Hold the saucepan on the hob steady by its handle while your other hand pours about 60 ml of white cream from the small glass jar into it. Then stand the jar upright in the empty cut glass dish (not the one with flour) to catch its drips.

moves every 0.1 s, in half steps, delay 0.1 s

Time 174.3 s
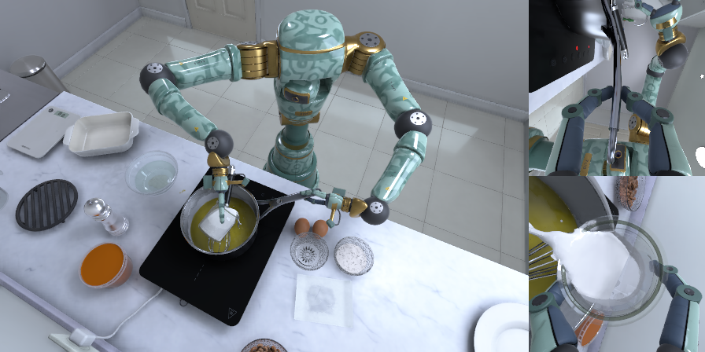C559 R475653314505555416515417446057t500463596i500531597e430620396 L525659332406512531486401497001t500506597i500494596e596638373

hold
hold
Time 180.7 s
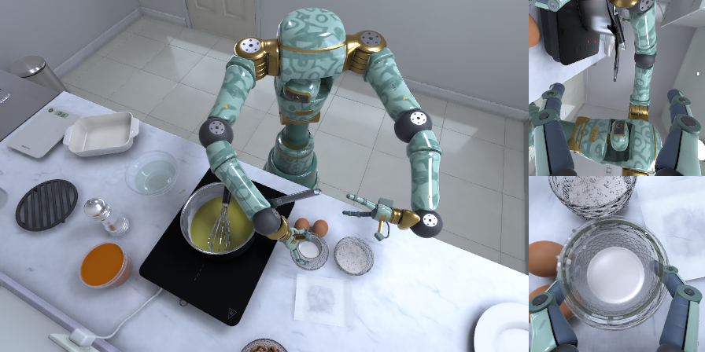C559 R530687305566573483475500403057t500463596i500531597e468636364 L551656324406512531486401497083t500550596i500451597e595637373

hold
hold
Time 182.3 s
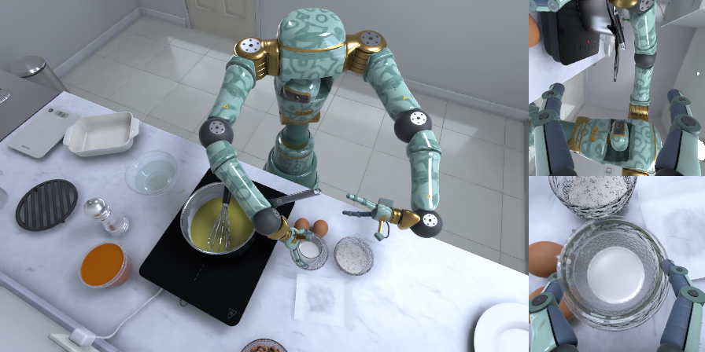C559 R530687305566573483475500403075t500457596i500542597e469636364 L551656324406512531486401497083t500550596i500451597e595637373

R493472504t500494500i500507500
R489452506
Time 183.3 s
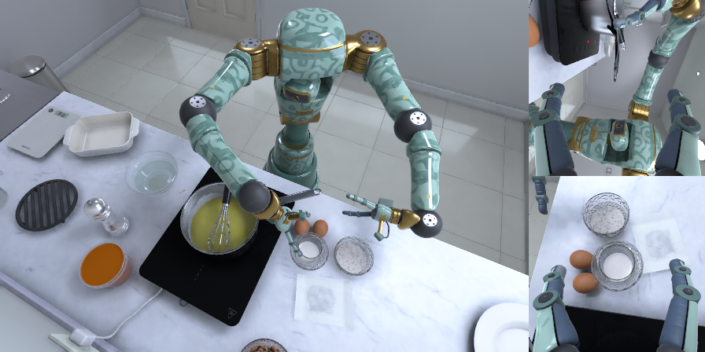C559 R523659307566573483475500403083t500450596i500550597e460621368 L551656324406512531486401497083t500550596i500451597e595637373

hold
hold
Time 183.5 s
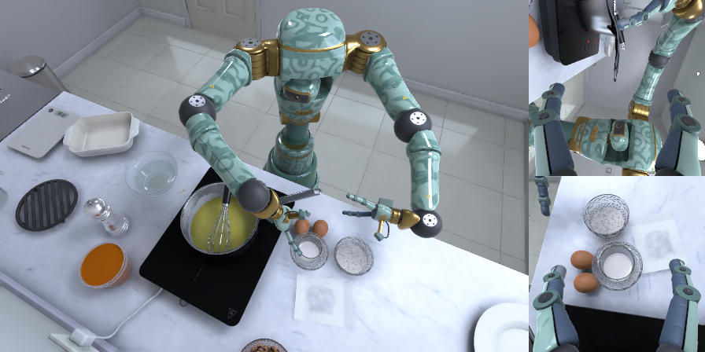C559 R523658307566573483475500403083t500450596i500550597e460621368 L551656324406512531486401497083t500550596i500451597e595637373

hold
hold
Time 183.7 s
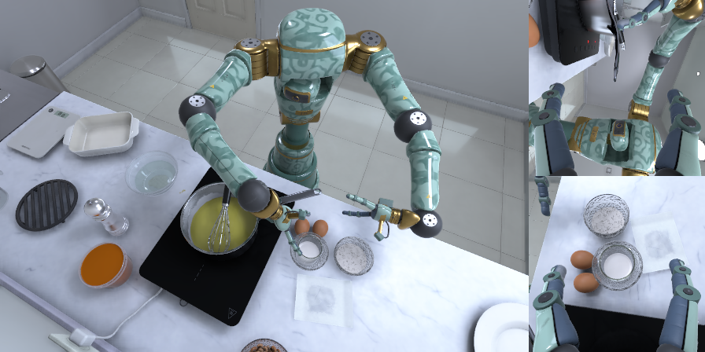C559 R523658307566573483475500403083t500450596i500550597e460621368 L551656324406512531486401497083t500550596i500451597e595637373

hold
R503500503
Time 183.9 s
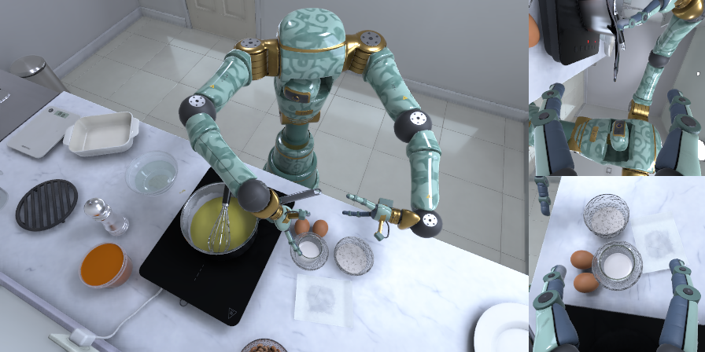C559 R523658307566573483475500403083t500450596i500550597e460621368 L551656324406512531486401497083t500550596i500451597e595637373

hold
hold
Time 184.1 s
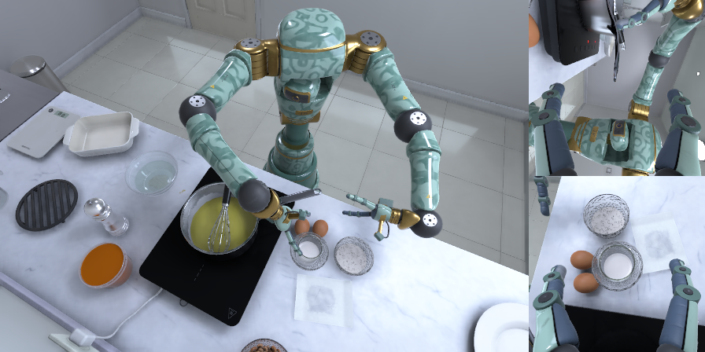C559 R523658307566573483475500403083t500450596i500550597e460621368 L551656324406512531486401497083t500550596i500451597e595637373

hold
hold
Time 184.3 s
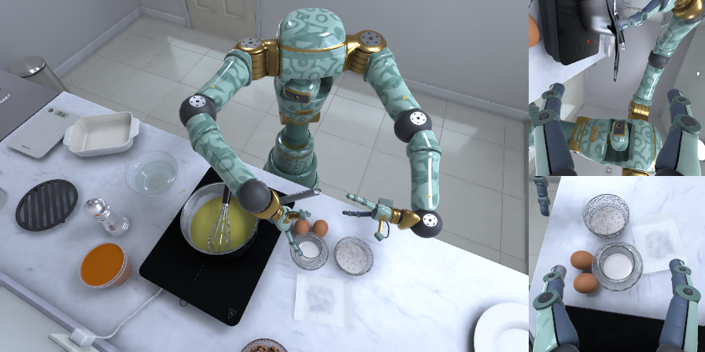C559 R523658307566573483475500403083t500450596i500550597e460621368 L551656324406512531486401497083t500550596i500451597e595637373

hold
hold
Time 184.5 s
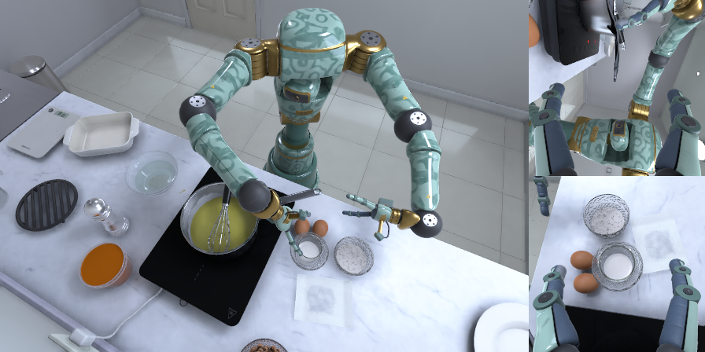C559 R523658307566573483475500403083t500450596i500550597e460621368 L551656324406512531486401497083t500550596i500451597e595637373

hold
hold
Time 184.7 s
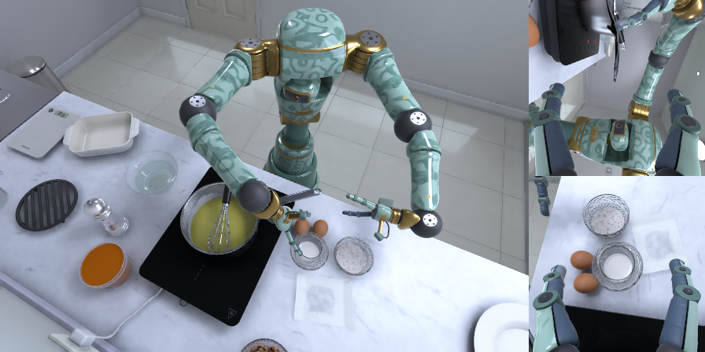C559 R523658307566573483475500403083t500450596i500550597e460621368 L551656324406512531486401497083t500550596i500451597e595637373

hold
hold
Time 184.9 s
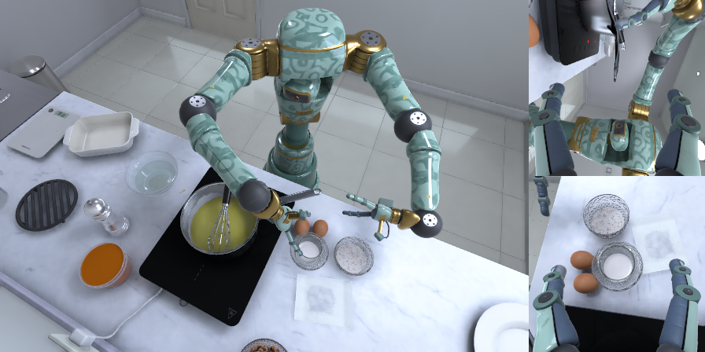C559 R523658307566573483475500403083t500450596i500550597e460621368 L551656324406512531486401497083t500550596i500451597e595637373

hold
hold
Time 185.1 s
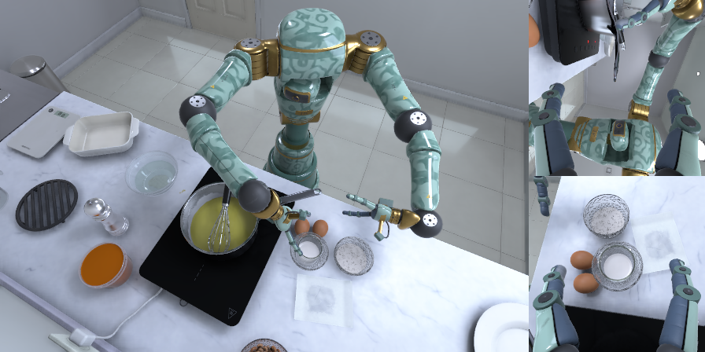C559 R523658307566573483475500403083t500450596i500550597e460621368 L551656324406512531486401497083t500550596i500451597e595637373

hold
hold
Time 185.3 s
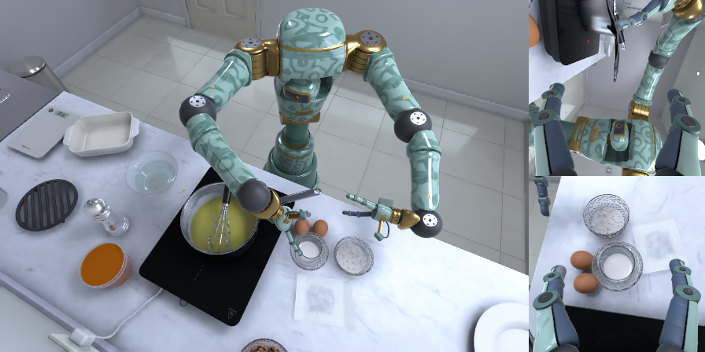C559 R523658307566573483475500403083t500450596i500550597e460621368 L551656324406512531486401497083t500550596i500451597e595637373

hold
hold
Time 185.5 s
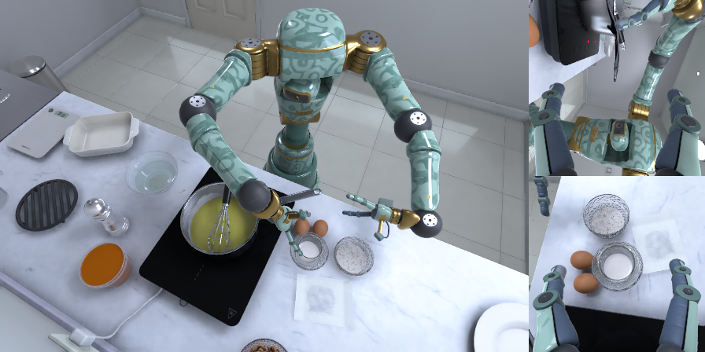C559 R523658307566573483475500403083t500450596i500550597e460621368 L551656324406512531486401497083t500550596i500451597e595637373

done
